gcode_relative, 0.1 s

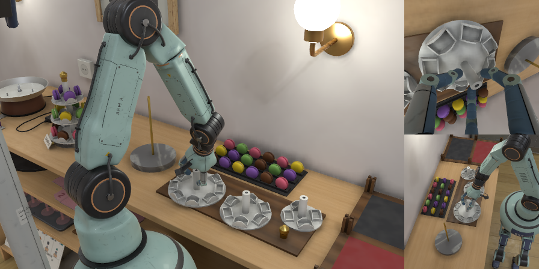R -19 -385 922, 36 -27 -89, 71 -54 46, 39, tips 0 -27 147, 24 14 147, -24 13 147. Base. Camera -681 469 1656, 53 -70 -48, -80 -59 -1

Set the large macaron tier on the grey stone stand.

G91 G1 X0.0 Y0.0 Z0.0 A0.0 B0.0 C0.0 S32.7
M100 (thumb) 0.0 5.3 0.4
M100 (index) -4.6 -2.9 0.0
M100 (middle) 3.8 -2.1 0.0
